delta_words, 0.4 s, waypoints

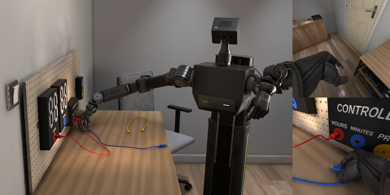R -330 640 1781, 21 84 -49, -96 9 -25, 3, tips 13 29 104, 14 51 105, 6 37 57, -8 34 51, -17 34 47. L 397 373 1231, -47 84 29, 12 -26 96, 13, tips 12 -21 104, 13 -57 105, 6 -36 62, -8 -34 55, -18 -32 50. Base. Camera 654, 1 24 97, 100 -3 0

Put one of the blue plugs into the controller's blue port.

R right 9 up 15 close 3t502515494i502485494m500500497r500500497l500500497 L right 0 tipaway 0 close 1t500500501i500500500r500499500l500500499 B500500500
